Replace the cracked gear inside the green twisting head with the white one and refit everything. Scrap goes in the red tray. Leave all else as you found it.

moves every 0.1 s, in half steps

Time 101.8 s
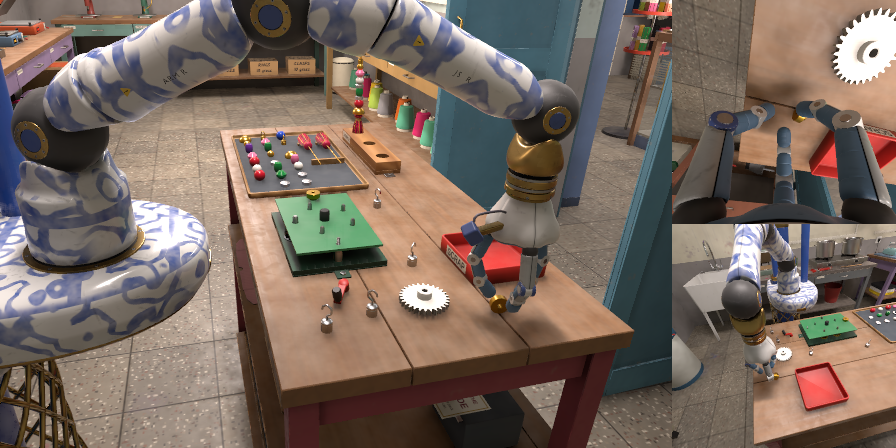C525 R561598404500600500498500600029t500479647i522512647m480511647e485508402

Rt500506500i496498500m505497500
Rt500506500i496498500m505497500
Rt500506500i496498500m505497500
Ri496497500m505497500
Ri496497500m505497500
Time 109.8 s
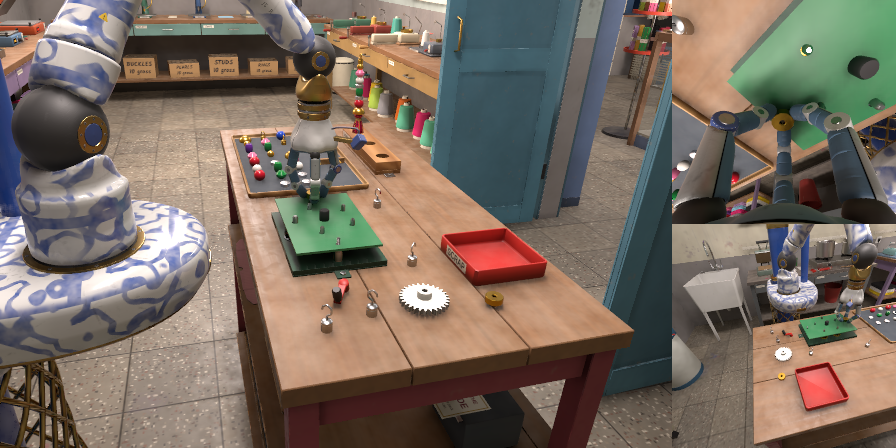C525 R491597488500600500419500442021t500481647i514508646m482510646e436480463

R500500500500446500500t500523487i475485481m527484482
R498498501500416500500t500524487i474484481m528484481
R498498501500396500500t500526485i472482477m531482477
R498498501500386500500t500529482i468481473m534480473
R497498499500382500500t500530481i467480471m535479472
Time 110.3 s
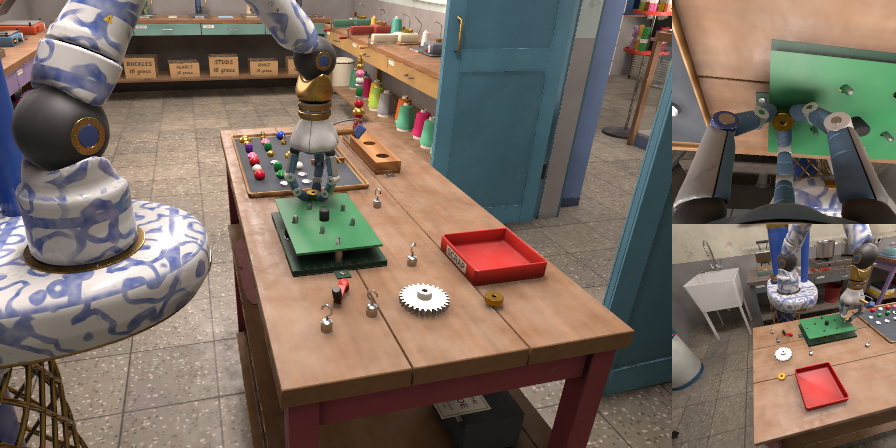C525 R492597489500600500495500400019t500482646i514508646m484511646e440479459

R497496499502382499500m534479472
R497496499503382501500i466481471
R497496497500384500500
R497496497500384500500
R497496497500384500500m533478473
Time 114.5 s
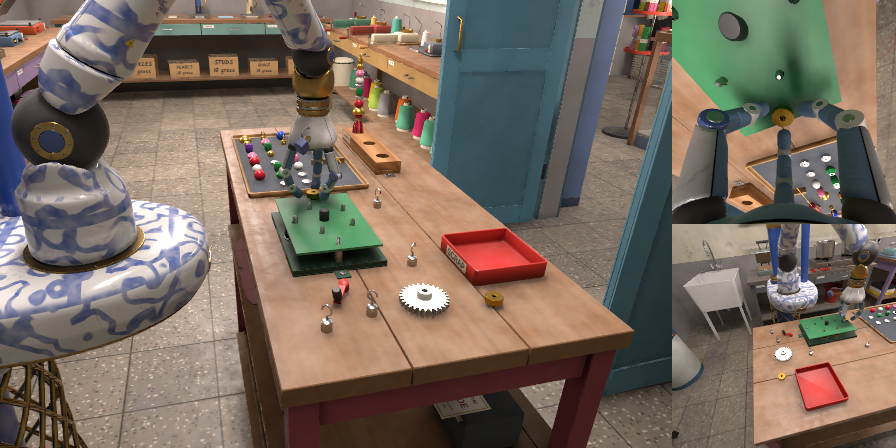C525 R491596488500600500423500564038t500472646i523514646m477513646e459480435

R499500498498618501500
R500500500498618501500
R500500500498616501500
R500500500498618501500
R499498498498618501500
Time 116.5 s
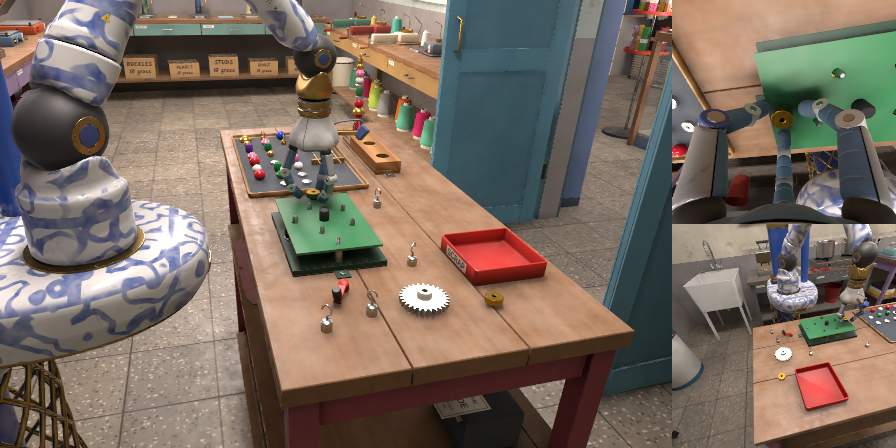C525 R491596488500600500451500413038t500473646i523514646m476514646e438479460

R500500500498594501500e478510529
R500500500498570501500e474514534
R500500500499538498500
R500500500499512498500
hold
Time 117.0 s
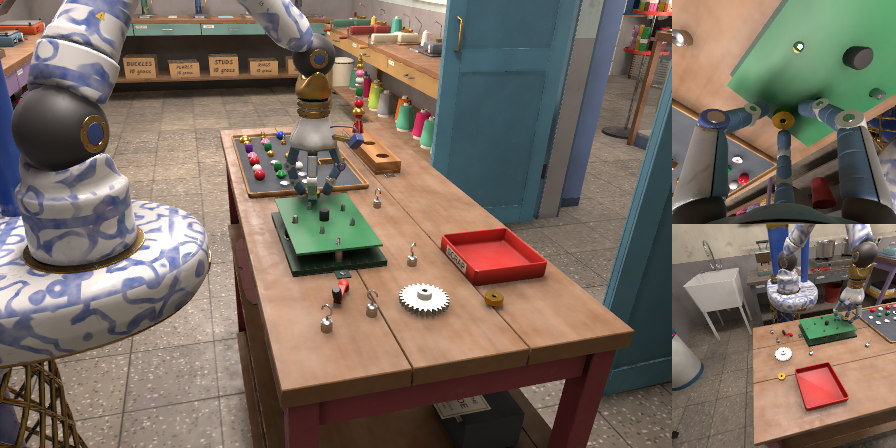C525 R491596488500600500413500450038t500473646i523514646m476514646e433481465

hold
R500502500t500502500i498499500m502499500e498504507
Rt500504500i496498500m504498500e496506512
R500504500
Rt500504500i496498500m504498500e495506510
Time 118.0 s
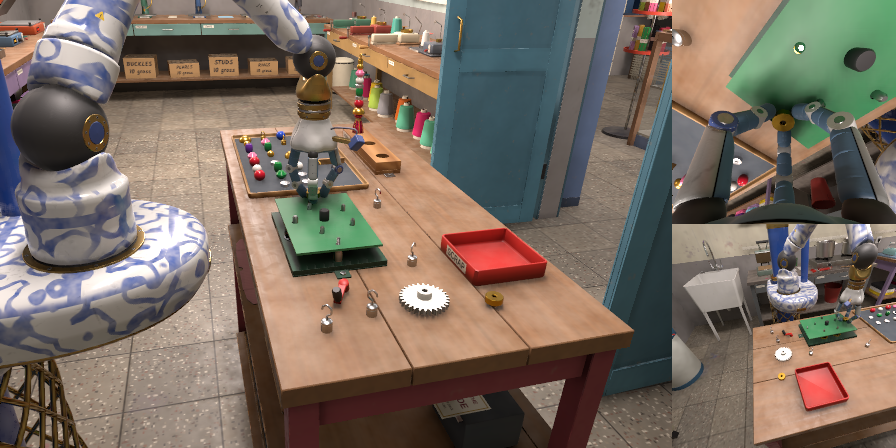C525 R491597489500600500414500450025t500480647i516510646m481512647e432482468

R500500500500446500500t500501500i500499500m501499500
R500500500500418500500t500509496i492494495m511494495
R500500500500396500500t500516493i485490491m518490491
R498498501500386500500t500519491i479487487m523487487
R498498501503384501500t500521489i478487485m524486485
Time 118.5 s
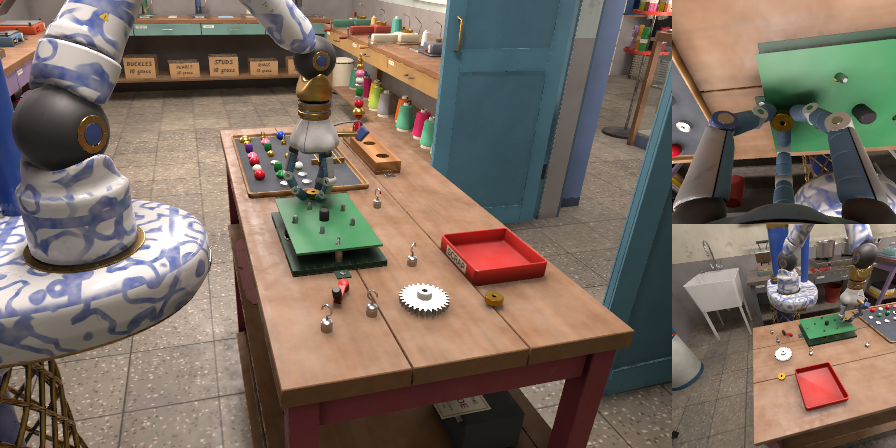C525 R491597488500600499476500403021t500481646i514508646m483510646e436480462

R497498499503384501500t500522488i477487484m524486485
R497498499500384500500
R497498499500384500500m523485485
R497498497500382500500
R497498497502384499500
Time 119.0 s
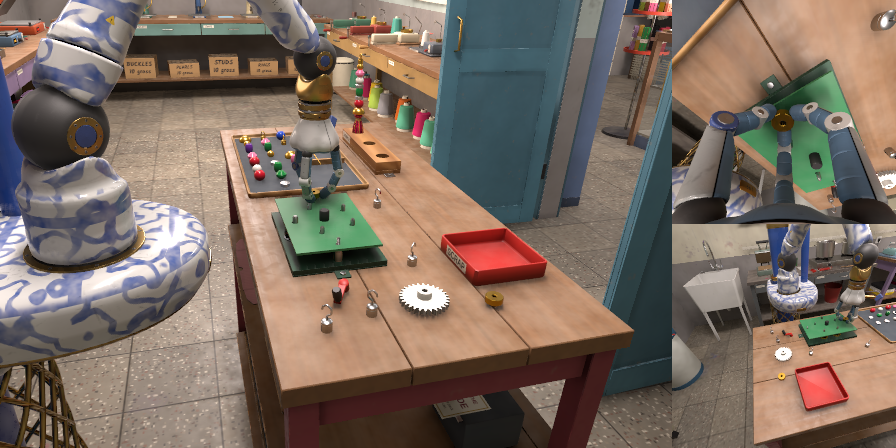C525 R492597489500600500575500434020t500482646i514508645m483510646e442478456

R497498497500384500500
R498498494500384500500
R498498494501384502500
R498498494501384502500
R499498496500384500500
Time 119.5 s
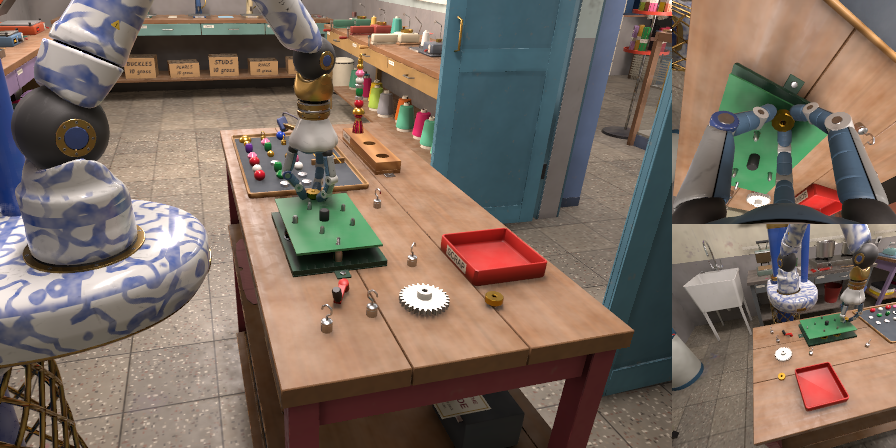C525 R491597489500600500593500536020t500482646i514508646m483510646e447478450

R501498496502384499500t500521489i477486484m522484485
R501498496502384499500
R501498496500384500500
R501498497500384500500
R501498497502384499500
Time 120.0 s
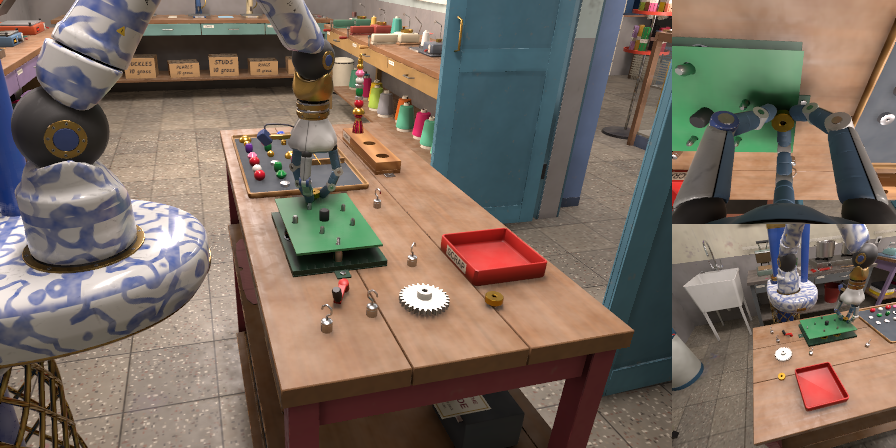C525 R491597489500600500522500597020t500482646i514508645m483510646e453478444

R502498499502384499500
R502498499502384499500
R503498501502384499500
R503498501501384497500m522483485
R501498502501384497500e517506482
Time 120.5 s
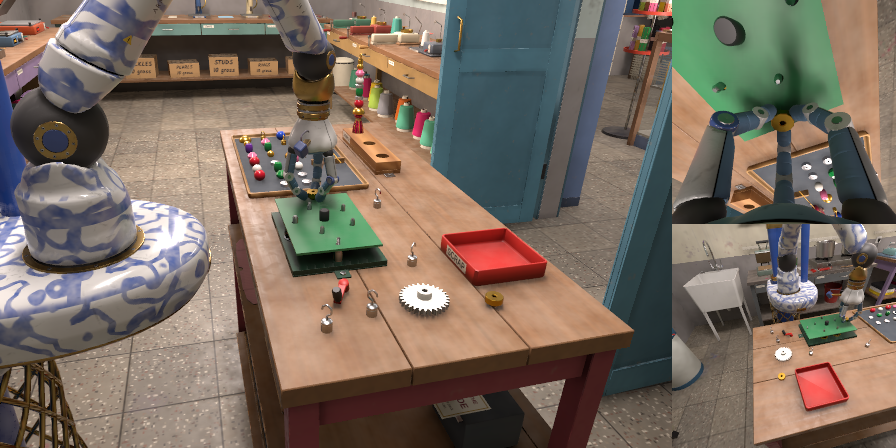C525 R491597488500600500418500557020t500482646i514508646m483510646e459480437

R501498504502384499500
R501498504502384499500
R499498504502384499500
R498498505502388499500
R498496505502404499500
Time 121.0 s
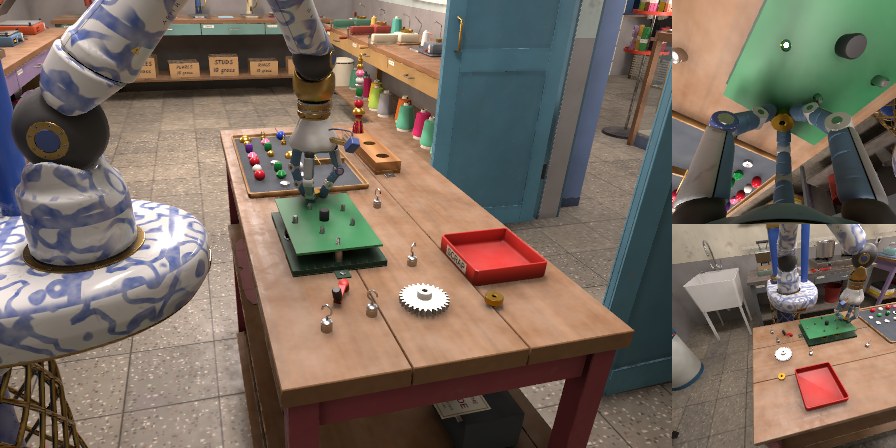C525 R492597488500600499411500455020t500482646i514508645m483510646e465483431

R498496505502428499500
R498498505503462501500
R496498506501488502500
hold
hold
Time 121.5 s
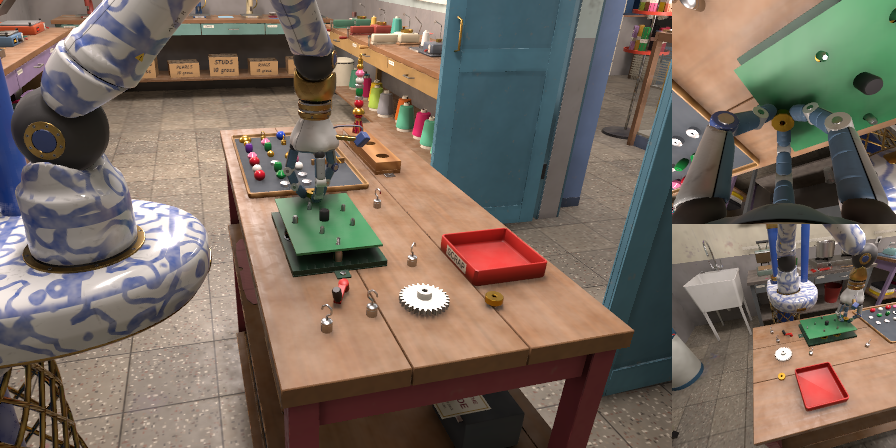C525 R492597488500600499431499427020t500482646i514508646m483510646e468485428

R495496504t500511495i488492493m511491494
R495494504502504499500t500500501i499500500m501500500
R496494506500528500500t500499500i501500500m499500500
R495494504501556502500t500499499i500501499m498500499
R498496501499586503500t500498499i499501499m498500500
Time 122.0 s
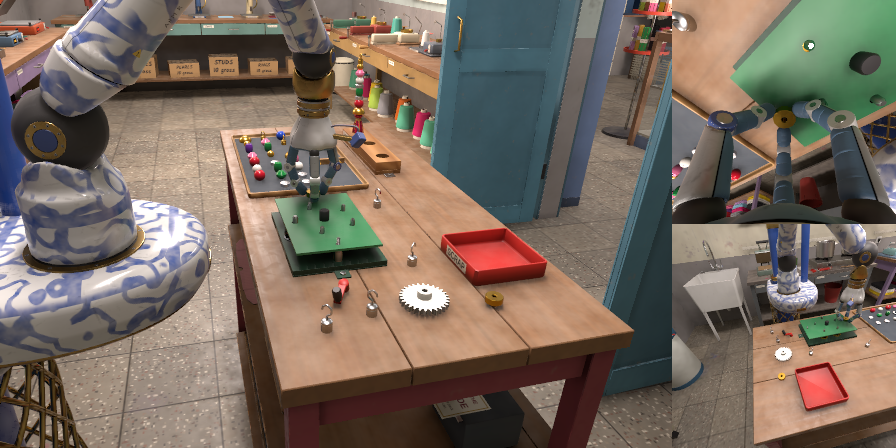C525 R491596488500600500414500449026t500479646i519509647m482510646e466484429

R498498501499608503500t500497500i499501499m497502500
R500500500498616501500t500494500i504504500m496503501
R500500500498618501500t500495500i506504499
R500500500498618501500t500497500i505503500
R499500498498618501500i502501500m498501500
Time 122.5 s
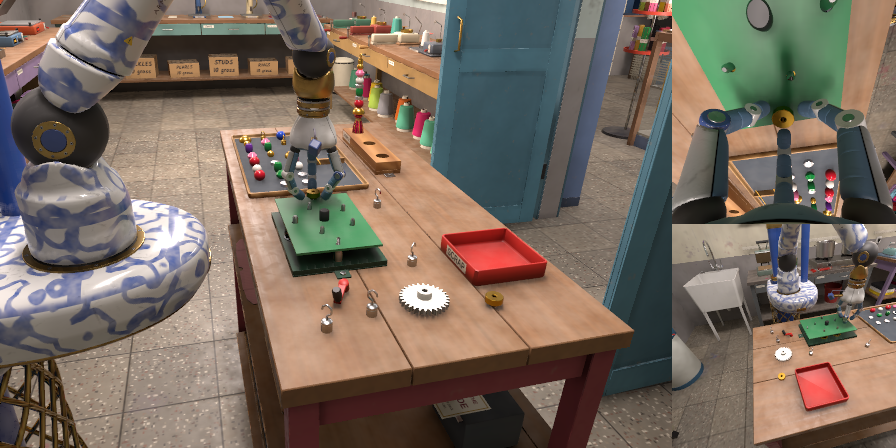C525 R491596488500600500415500553037t500473646i523513646m478513646e459480436

R500500500498618501500
R502500499498616501500
R502500499499616503500
R500498500501618502500
R500498500498618501500
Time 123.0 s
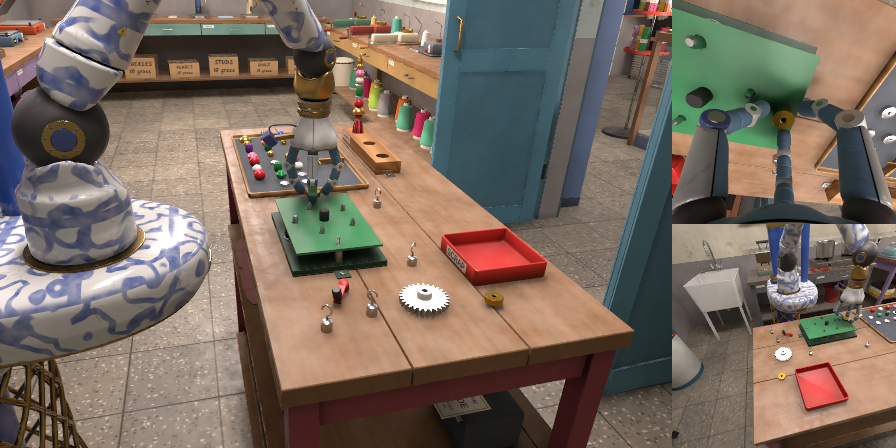C525 R491596488500600500510500600038t500473646i523513646m477514646e453478443

R499500498498616501500
R500500500498616501500
R500500500498618501500
R500500500498618501500
R501500497500616500500
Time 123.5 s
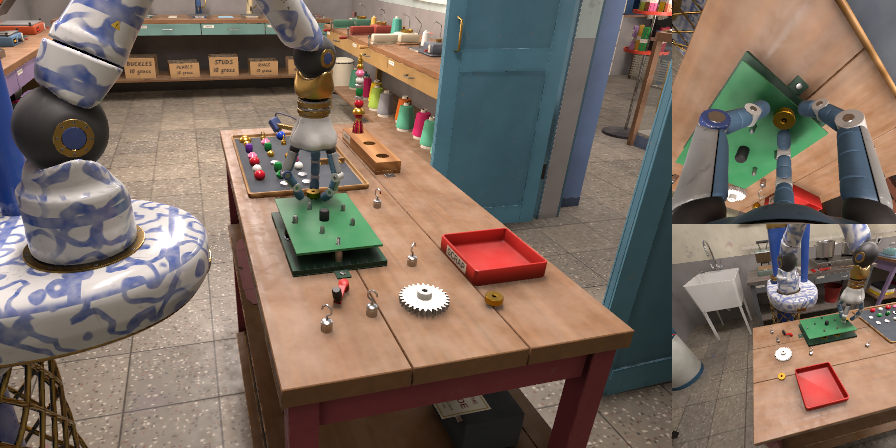C525 R491596488500600500593501537038t500473646i523513646m477514646e448478449

R501498497500618500500
R500498500498618501500
R500500500498616501500
R500500500498616501500
R499500498500618500500
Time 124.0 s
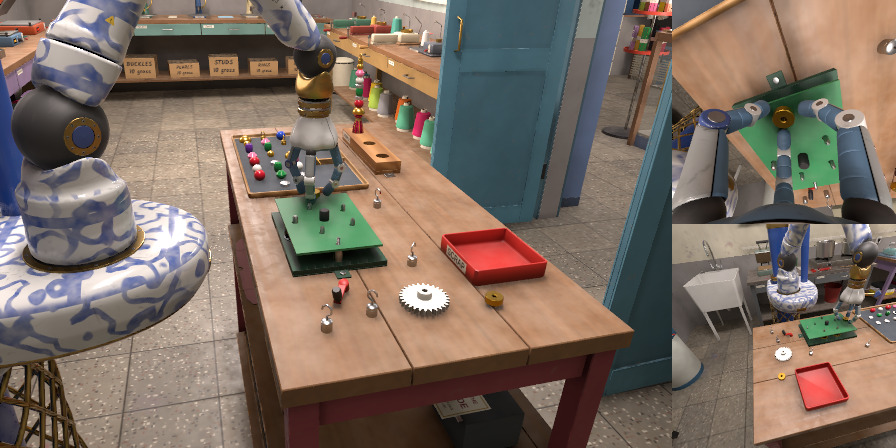C525 R491596488499600500575500433038t500473646i523513646m476514646e443478454

R500500500500618500500
R502500499498618501500
R500500500498616501500
R499500498498616501500
R499500498498618501500
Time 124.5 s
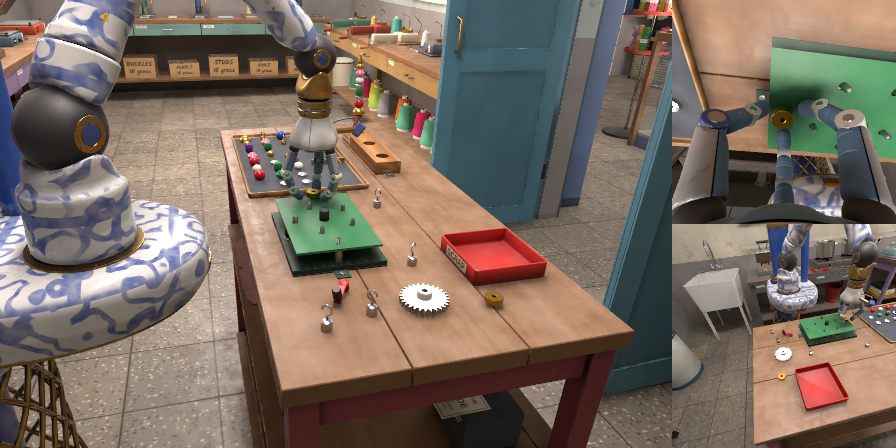C525 R491596488499600500485500401038t500473646i523513646m476514646e437479461

R502500499497618499500
R500500500497614499500
R499500498500596500500
R501500497500570500500e476514529
R502500499500538500500
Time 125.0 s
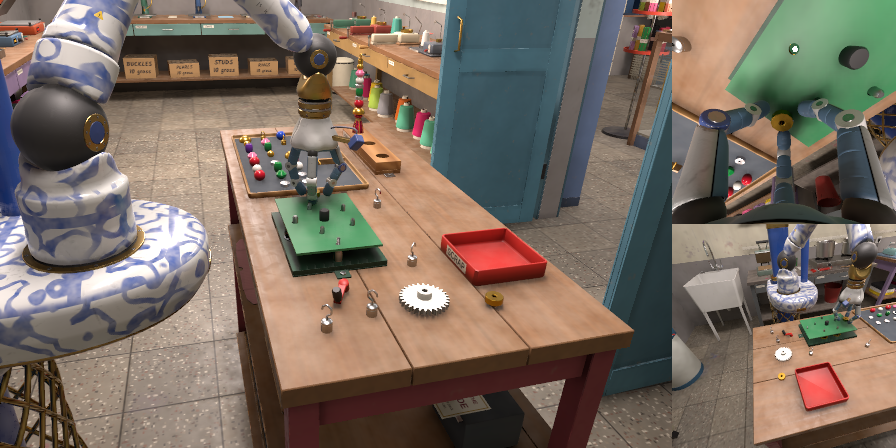C525 R491596488500600500412500453038t500473646i523513646m476514646e431482468

hold
R500500500500502500500
hold
hold
R499500498t500502500i499499500m502499500e494504506
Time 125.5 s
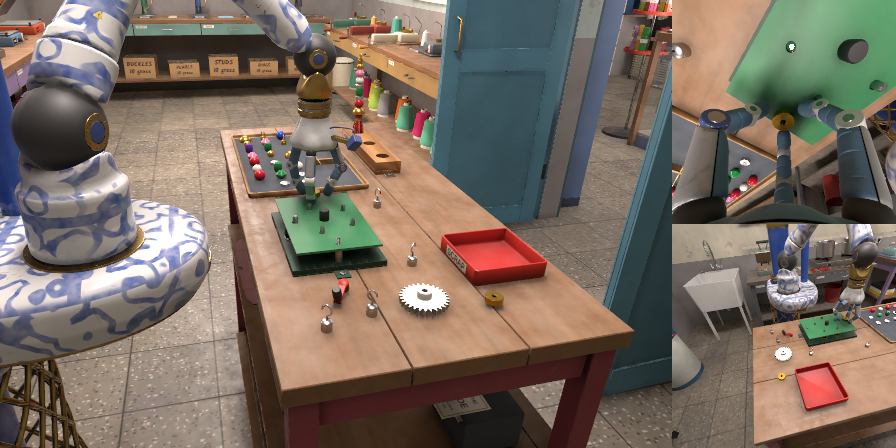C525 R491596489500600500409500459038t500473646i523513646m476514646e431483469

R499502498t500505500i497498500m504498500e493508511
R500504500e493508511
Rt500505500i497498500m504498500e495506510
Rt500505500i497498500m504498500
Rt500505500i497498500m500499500
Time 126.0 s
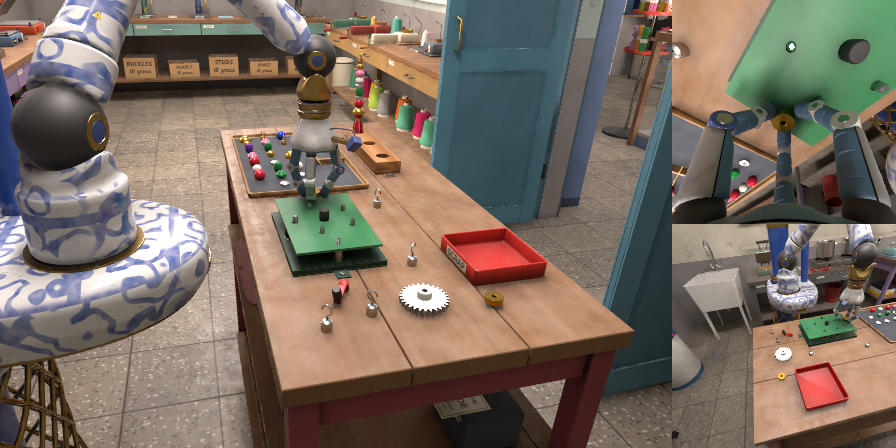C525 R491596489500600500409500458027t500480647i519511646m481511647e429484472

Rt500502500i497498500m499500500
R499500498500496500500t500499500i496498501
R499500498500474500500
R500500500500446500500i496498500
R500500500500416500500i495497500
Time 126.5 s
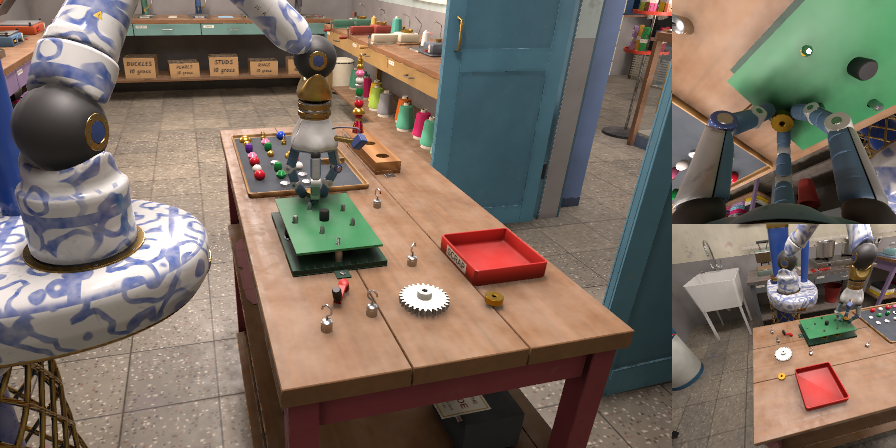C525 R491597488500600500424500435025t500479647i515509647m479512647e430484470

R500500500500394500500t500502499i498498499m502499499
R498500501500386500500t500511496i490493494m512493495
R499500503502384499500t500519491i482487487m521488489
R498500501502384499500t500524488i475484482m525486485
R498498501500384500500i476484482m523485485
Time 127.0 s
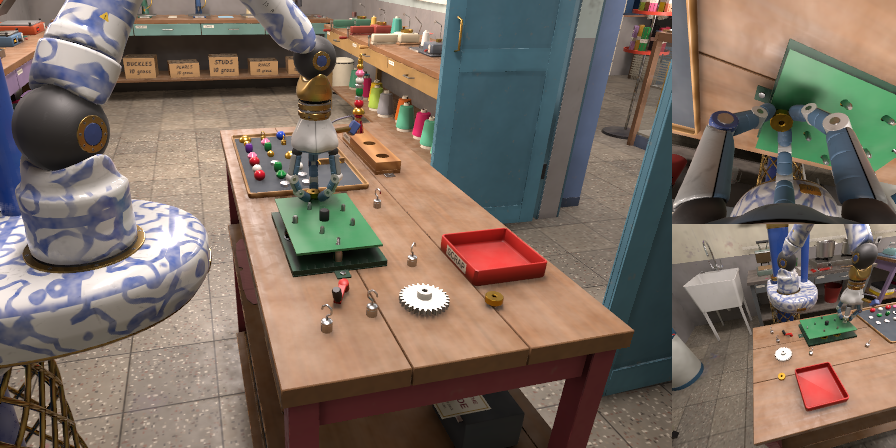C525 R492597488500600500510500401020t500480647i513508646m484511646e436480463

R496498499500384500500
R496498499501384502500t500522488m521485486
R497498497501384502500m521484486
R497498497501384502500
R497498497502384499500
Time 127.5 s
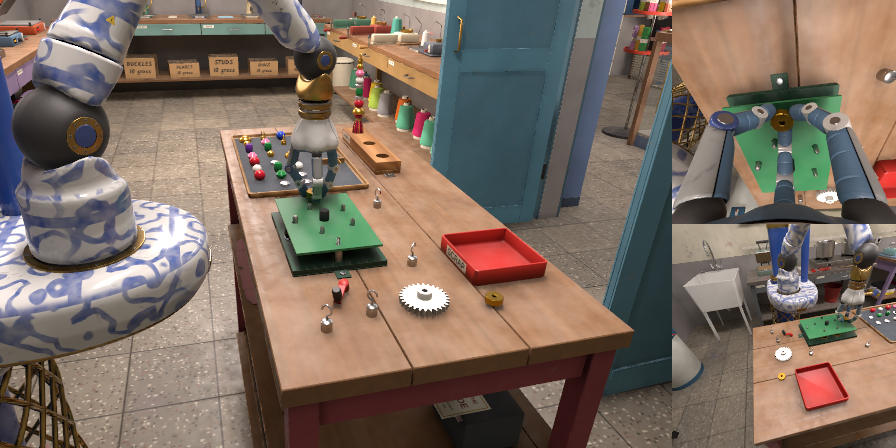C525 R492597489500600500596500473020t500481646i513508646m484511645e442478456

R496498495502384499500
R496498495500384500500
R498498494500384500500m520483486
R498498494500384500500
R500498494500384500500
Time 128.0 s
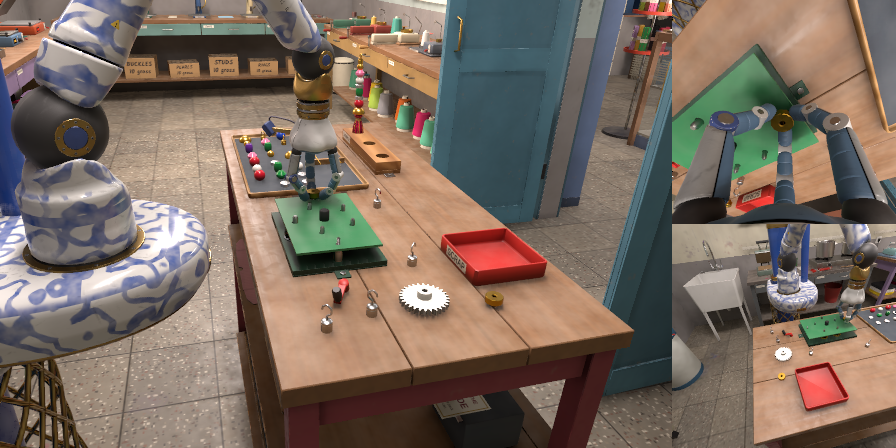C525 R491597489500600500568500573020t500481646i513508646m484511646e447478450

R501498496500384500500
R501498496500386500500
R501498496500384500500m520482486
R503498497500384500500
R503498497502384499500
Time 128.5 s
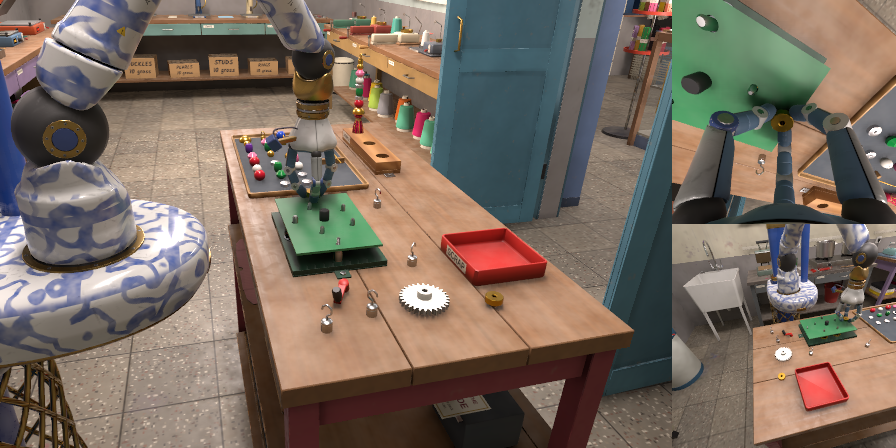C525 R491597488500600500467500594020t500481646i513508646m484510646e453478444

R504498499502384499500
R504498499502384499500
R503498501502384499500
R503498501502384499500
R503498503502384499500
